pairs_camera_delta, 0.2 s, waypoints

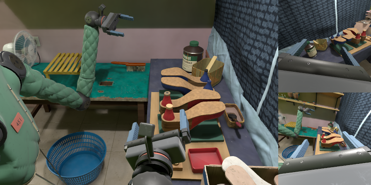R 46 71 559, 13 -50 86, 91 -29 -31, 110. L -66 -346 1229, 91 27 -32, -40 81 -44, 110. Base. Camera 699, -3 -83 -56

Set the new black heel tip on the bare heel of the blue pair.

R: position x=-5 y=-3 z=-1 rotation rx=-0.1 ry=+0.2 rz=-0.2 | L: position x=-4 y=-2 z=+0 rotation rx=-0.1 ry=+0.1 rz=-0.3 | base forward=-31 left=+15 turn_left=+0.0
